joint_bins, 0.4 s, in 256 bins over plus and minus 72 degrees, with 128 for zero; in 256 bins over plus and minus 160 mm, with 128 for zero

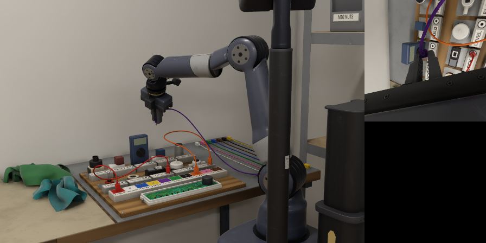R joints -20 22 72 -25 68 101, 571 95 219, 42 -26 -87, -89 -29 -35, 13. Torso joints 424. Base. Camera -724 911 547, 79 -57 -22, -59 -81 -3

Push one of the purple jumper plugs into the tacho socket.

103 131 133 114 140 123 0 128 128 128 128
